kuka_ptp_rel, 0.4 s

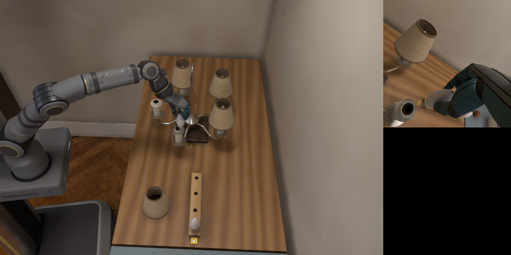R joints 12 37 35 63 129 -63 -122, 636 26 268, 0 0 -100, 86 -51 0, 13, tips 12 22 105, 12 57 105, 5 38 53. Torso joints 494. Base. Camera 563 -802 1165, 9 65 -76, 99 -13 1

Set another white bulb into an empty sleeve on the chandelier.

PTP_REL {A1 -0.66, A2 -0.30, A3 0.42, A4 1.25, A5 -0.44, A6 0.39, A7 0.92}
GRIP(0.0)
